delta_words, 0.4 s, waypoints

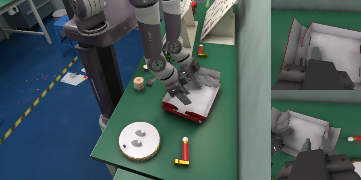R 139 577 511, 51 86 -2, -6 1 -100, 40. L 225 641 640, 48 83 -29, -53 1 -85, 0. Base. Camera 661, -8 71 70, 99 11 0

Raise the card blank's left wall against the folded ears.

R left 12 up 5 near 19 tipnear 1 ccw 43 tipleft 2 open 54 L left 1 down 5 away 1 tipaway 0 B500500500
